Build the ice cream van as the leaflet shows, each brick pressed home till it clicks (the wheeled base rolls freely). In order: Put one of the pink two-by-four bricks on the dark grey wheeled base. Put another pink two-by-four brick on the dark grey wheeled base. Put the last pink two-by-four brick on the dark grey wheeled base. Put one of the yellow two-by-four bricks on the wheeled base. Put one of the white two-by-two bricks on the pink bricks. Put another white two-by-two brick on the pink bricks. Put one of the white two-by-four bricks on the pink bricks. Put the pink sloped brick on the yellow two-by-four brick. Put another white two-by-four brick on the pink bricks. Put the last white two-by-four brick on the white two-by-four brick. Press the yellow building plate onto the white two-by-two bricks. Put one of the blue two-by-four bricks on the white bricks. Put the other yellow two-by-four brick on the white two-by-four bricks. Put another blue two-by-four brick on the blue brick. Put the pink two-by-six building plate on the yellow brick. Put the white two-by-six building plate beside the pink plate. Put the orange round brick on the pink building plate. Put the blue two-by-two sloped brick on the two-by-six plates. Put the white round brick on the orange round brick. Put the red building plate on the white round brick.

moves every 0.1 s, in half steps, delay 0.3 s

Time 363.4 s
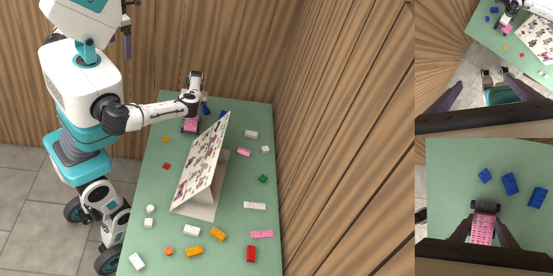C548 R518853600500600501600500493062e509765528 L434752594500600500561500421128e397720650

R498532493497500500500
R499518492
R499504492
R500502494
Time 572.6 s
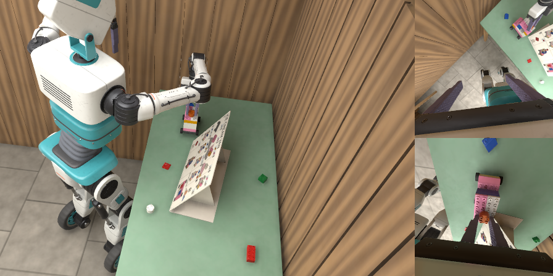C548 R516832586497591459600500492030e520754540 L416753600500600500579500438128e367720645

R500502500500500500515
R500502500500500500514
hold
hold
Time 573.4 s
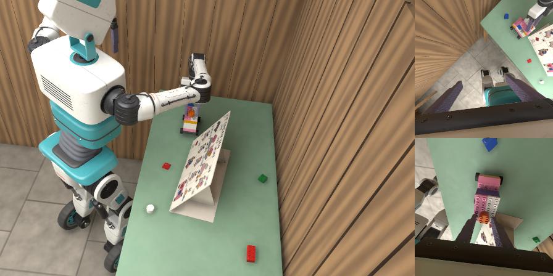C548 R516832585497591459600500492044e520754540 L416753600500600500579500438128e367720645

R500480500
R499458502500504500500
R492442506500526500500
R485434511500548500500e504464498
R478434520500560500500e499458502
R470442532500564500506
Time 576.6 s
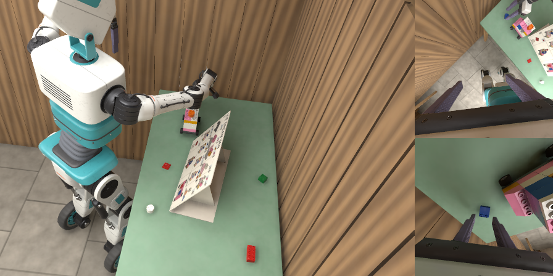C548 R515855632472591529427500432050e513768545 L416753600500600500579500438128e367720645

R500522500
R500516500
R502508501
hold
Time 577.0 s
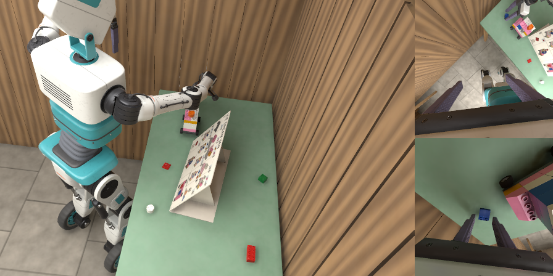C548 R515859633472591529426499432050e511770546 L416753600500600500579500438128e367720645

hold
R500500500500500500460
R500500500500500500460
R500500500500500500460
hold
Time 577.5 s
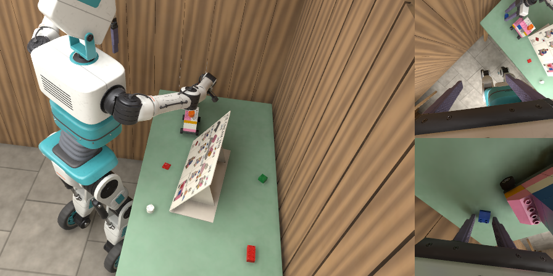C548 R515861633472591530426500432050e510772547 L416753600500600500579500438128e367720645

R500500500500500500465
hold
hold
hold
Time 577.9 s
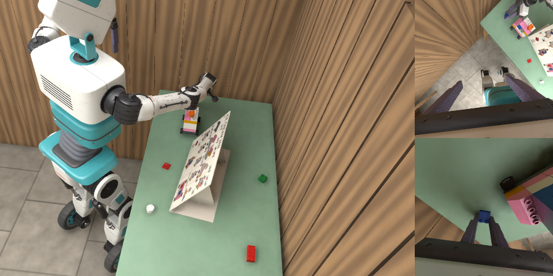C548 R515861633472591530426500432030e510772547 L416753600500600500579500438128e367720645

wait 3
R500478500
R498456499500496500500
R498440490500476500500
R493434481500452500500
R492432472500440500500
R487436466499436502500
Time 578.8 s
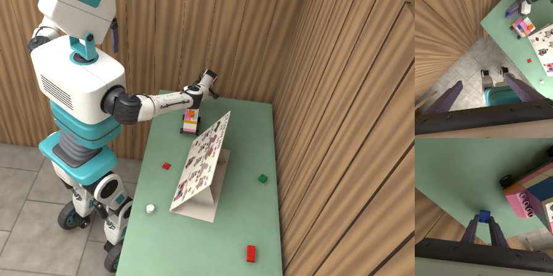C548 R515854632471591529429500430030e513769545 L416753600500600500579500438128e367720645

R487438460499434502500
R489440457499432502500
R491440455500434500500
R489442454500434500500
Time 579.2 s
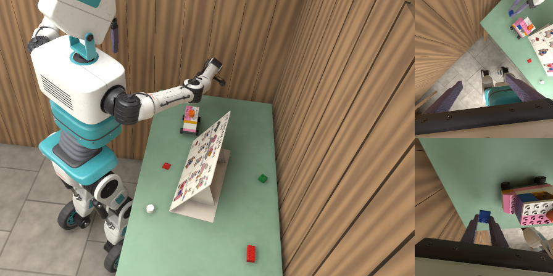C548 R513840626462591513467500405030e513762548 L416753600500600500579500438128e367720645

R492442454498434499500
R493442455497432500500
R495442454497432500500
R496442455499434502500
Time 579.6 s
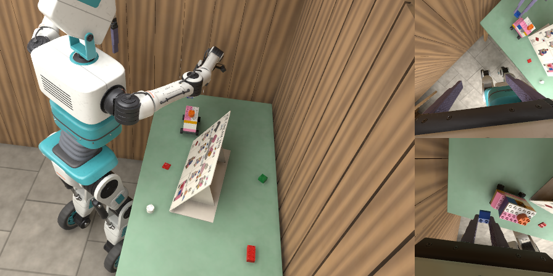C548 R511826616460591493518501402030e512755551 L416753600500600500579500438128e367720645

R500446450499434502500
R506456450500434500500
R519492459500434500500
R530532471497434500500
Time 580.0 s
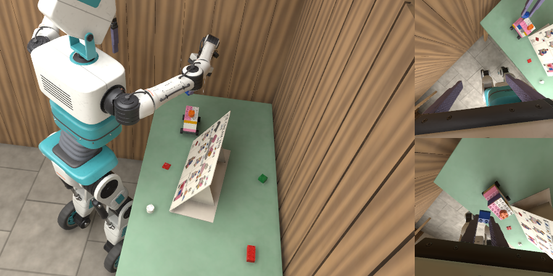C548 R510813606469591474565500424030e512748551 L416753600500600500579500438128e367720645

R528558482497436500500
R524562494500440500500
R514552499500456500500
R506538500500476500500
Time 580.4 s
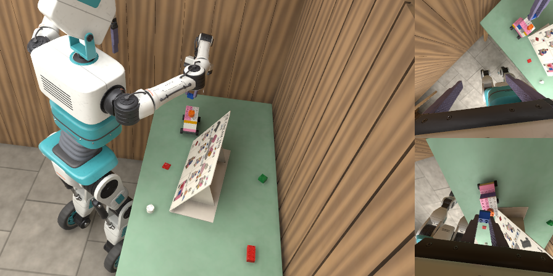C548 R514814598486591461594500466030e513745549 L416753600500600500579500438128e367720645

R503520500501490498500
hold
hold
hold
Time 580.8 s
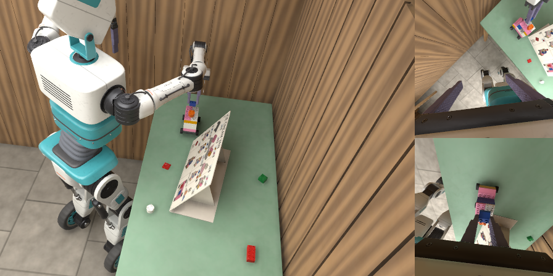C548 R517825597497591459600500493030e511750551 L416753600500600500579500438128e367720645

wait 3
R500504500500498500500
R500510503500496500500
R499516502500496500500
R500520500
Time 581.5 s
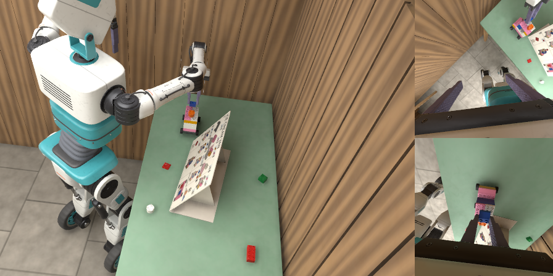C548 R517825597498591459600499494030e512750551 L416753600500600500579500438128e367720645

R500520500
R500518500
R500514500
R500510500
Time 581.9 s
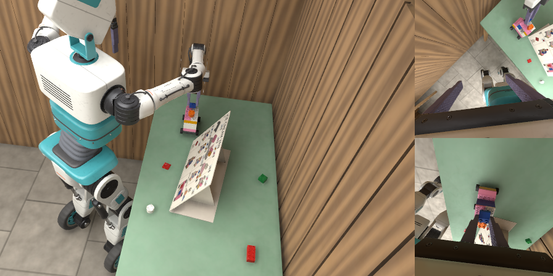C548 R517828597499591459600499496030e511752551 L416753600500600500579500438128e367720645

hold
hold
hold
hold
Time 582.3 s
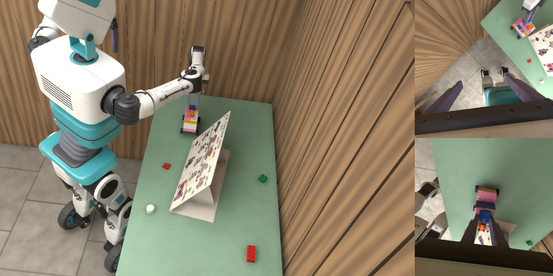C548 R517831597499591459600499496030e511753552 L416753600500600500579500438128e367720645

hold
R500512500
R500518500
R500524500
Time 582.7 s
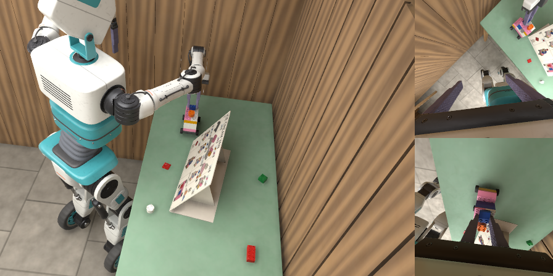C548 R517831597499591459600499496030e511753552 L416753600500600500579500438128e367720645

R500526500
R500526497
R500524497
R500514497
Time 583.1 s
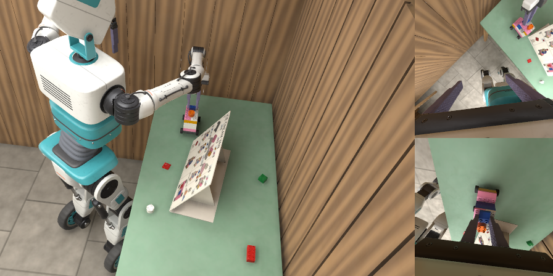C548 R517832598499591459600499495030e510754552 L416752599500600500579500438128e367720645

R498506496
R498504496
R500504497
hold
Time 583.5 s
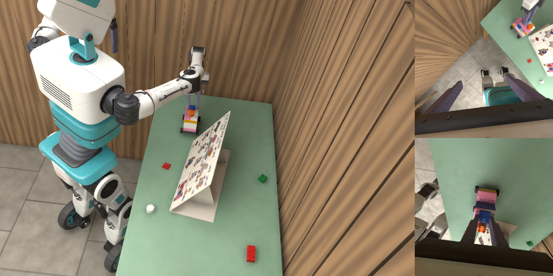C548 R517832598499591459600499495030e510754553 L416753599500600500579500438128e367720645

hold
R498504499499498502514
hold
hold
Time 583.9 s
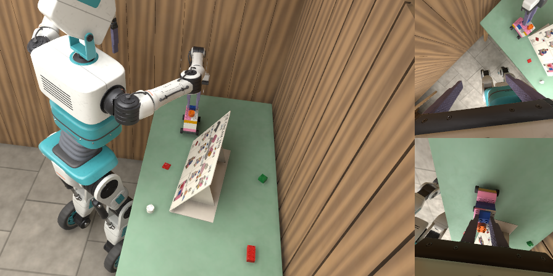C548 R517832597499591459600499495030e511754552 L416753600500600500579500438128e367720645

hold
hold
hold
R500478500
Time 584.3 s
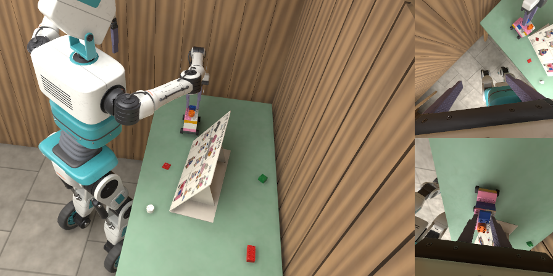C548 R517832597499591459600500496045e510754552 L416753600500600500579500438128e367720645

R502454501
R502426501e509454492
R500406500
R501404498
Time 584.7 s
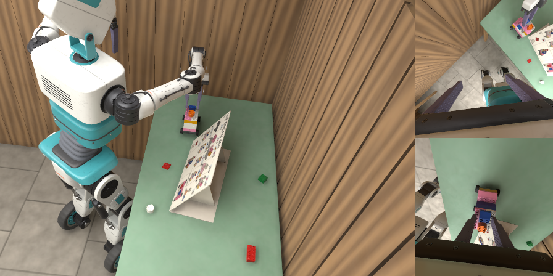C548 R517831597499591459600500496044e511753552 L416753600500600500579500438128e367720645

R500418497e498442496
R500440500e493450499
R500460500e492466504
R500482500e493480502
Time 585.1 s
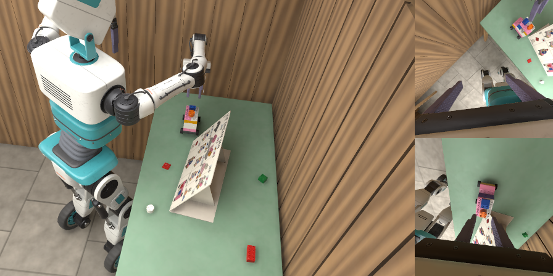C548 R517812597499591459600500496044e512743550 L416753600500600500579500438128e367720645

hold
R500500500
hold
B500500499
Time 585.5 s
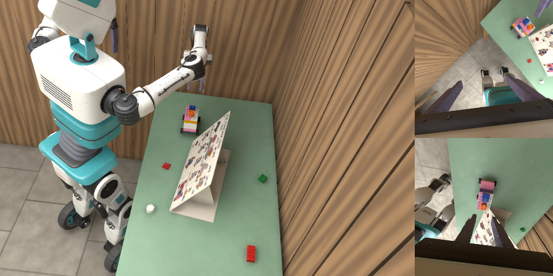C548 R517802597499591459600500496044e511734550 L416753600500600500579500438128e367720645

B500500489
B500500473
R503500497 B500500456
B500500446
L501500498 B500500443
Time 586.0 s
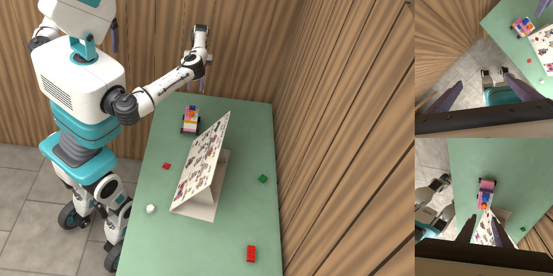C548 R518802596498591459600500495044e511734549 L417753600500600500578500437128e368720645

R500500500 B500500448
L500500500 B500500461
B500500479
R499500502
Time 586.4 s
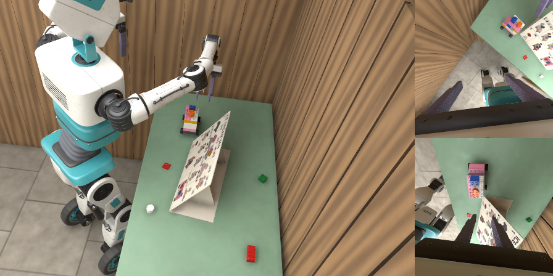C548 R528802577492591460598500480044e514734531 L428753596500600500567500426128e387720649

R497500503 L497500503
hold
hold
hold
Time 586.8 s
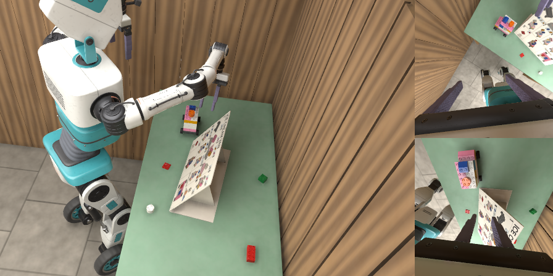C548 R531802567488591461596500472044e514734523 L434753593500600500561500421128e397720649

R493508484504488498506
R486518467508476499500
R480524449511466499500
R474530438514460499500
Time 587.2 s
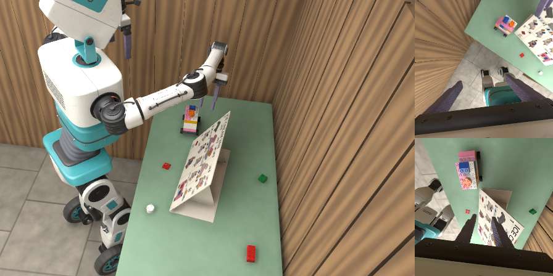C548 R531802567489591461596500472044e514734523 L433752594500600500561500421128e396720650

R467534430517452501500
R461540422520444504500
R456542416520440507500
R453542413518440510500
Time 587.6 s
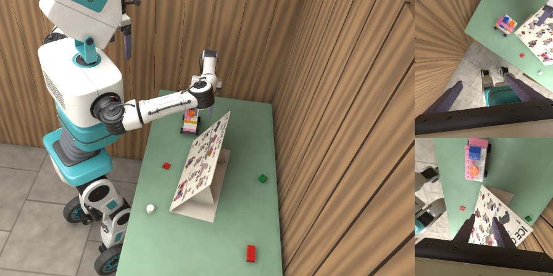C548 R527808557500594467600499497050e521731505 L434753594500600500561500421128e396720650

R452542415517440511500
R452542415517440514500
R450542413516440516500e461530370
R449542412513440516500e448530375
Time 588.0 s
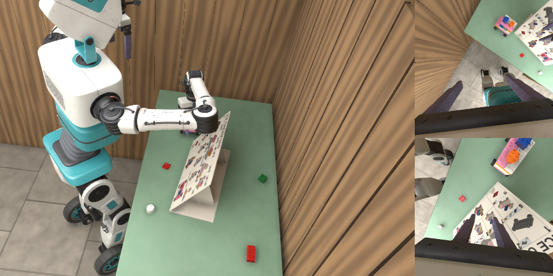C548 R518816539508598484591499541050e524734477 L433752594500600500561500421128e396720650

R449540412511440518500
R449542412510440519500
R448542409509440521500
R447540408506440521500
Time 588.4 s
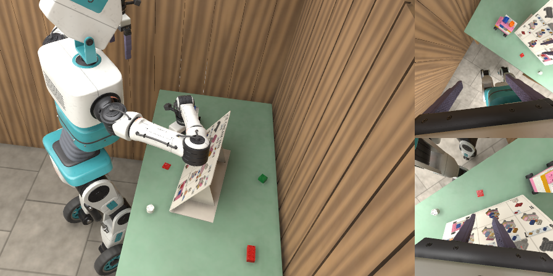C548 R507826520501600499563500578050e515742448 L434752594500600500561500421128e396720650

R447540408502438523500
R448538406499438523500
R450540405498440521500
R452542405496440520500
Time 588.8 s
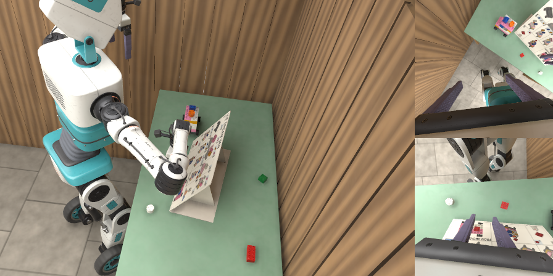C548 R495835500486599504522499598050e497748425 L433753594500600500561500421128e396720650

R459544413494444519500
R466544429493450515500
R478542452494462510500
R489536475495476506500
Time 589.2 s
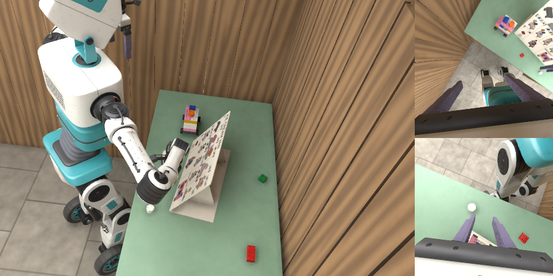C548 R484844479470595493476500597050e486748418 L433752594500600500561500421128e396720650

R498522490497488503500
hold
hold
hold
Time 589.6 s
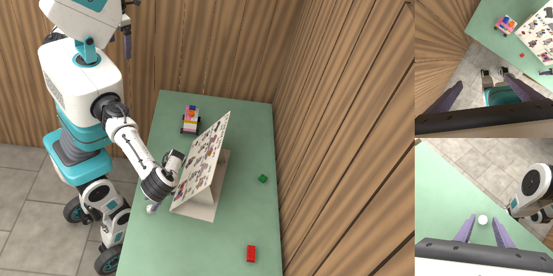C548 R478853467466592479449500586050e491748421 L433752594500600500561500421128e396720650

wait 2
R500502500
R502512501
R502524501
R502526501499498502500
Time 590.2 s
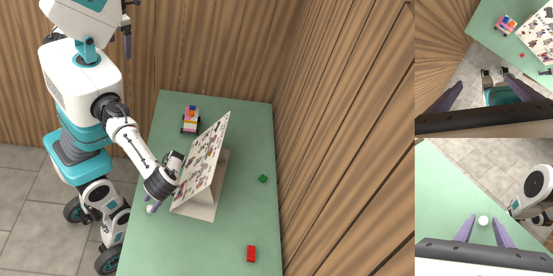C548 R478854467466591479447500585050e492748421 L433753594500600500561500421128e397720650

R500522500
R499514502
R500506500
R500502500
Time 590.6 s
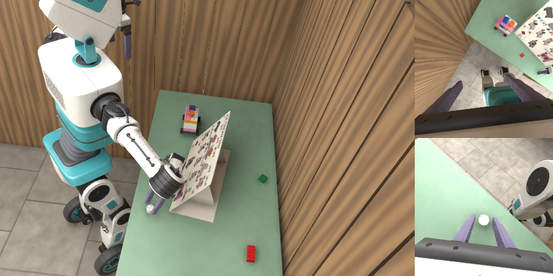C548 R478859467465591478447500585050e496749424 L434753594500600500561500421128e397720650

hold
R500500500501500498460
R500500500501500498460
R500500500500500500460
hold
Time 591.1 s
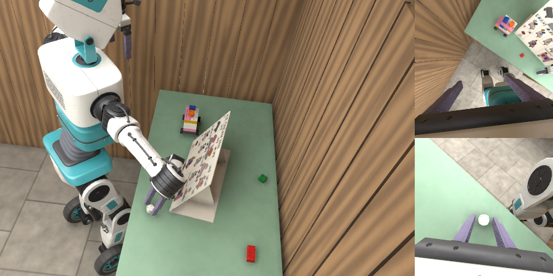C548 R478861467465591478447500585050e497750425 L433753594500600500561500421128e397720650

R500500500500500500460
R500500500500500500470
hold
hold
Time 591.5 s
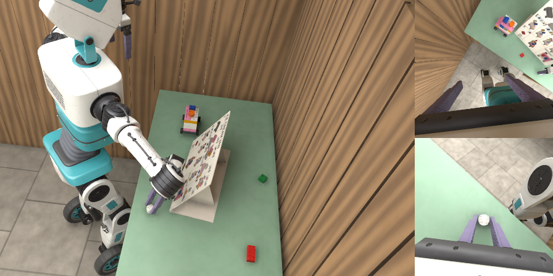C548 R478861467466591478447500585031e497750425 L433753594500600500561500421128e397720650

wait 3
R499478502
R500456506500502500500
R508440528500506500500
R517434557500510500500
R525444584499514502500
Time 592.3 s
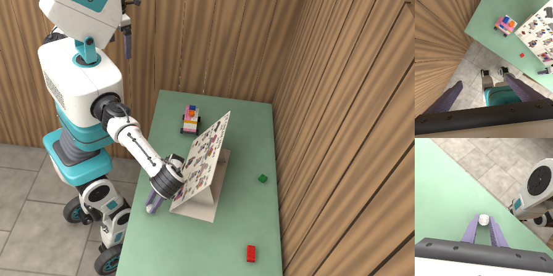C548 R478859467466591478447500584030e495749424 L434753594500600500561500421128e397720650

R531458605499516502500
R537466615499516502500
R537470618500518500500
R534472618501518498500
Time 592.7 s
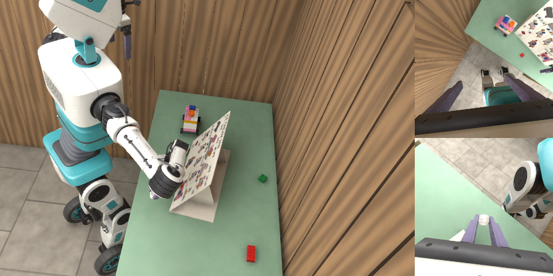C548 R482846479465592481453500588030e497749426 L433752594500600500561500421128e397720650

R535472616503518500500
R535470616502516501500
R535470616502516501500
R535472616501518498500
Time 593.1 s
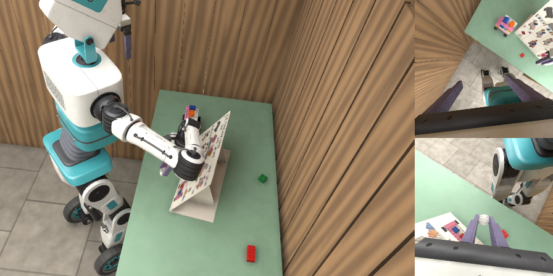C548 R490838505462591485465501594030e514750445 L434752594500600500561500421128e397720650

R537472615501518498500
R538470616501516498500e518486594
R537470618501516498500
R535470616501518498500
